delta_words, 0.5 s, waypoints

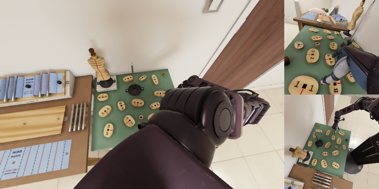R 158 655 306, -15 91 -39, -95 -1 32, 50, tips 13 -3 104, 13 81 105, 5 36 62, -8 34 56, -18 33 50. Base. Head -49 61. Camera 730, 0 87 49, 100 0 0

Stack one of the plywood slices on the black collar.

R right 43 down 40 near 63 tipnear 1 ccw 10 tipright 1t500500500i500500500m500500500l500500500 B500500500 E501500
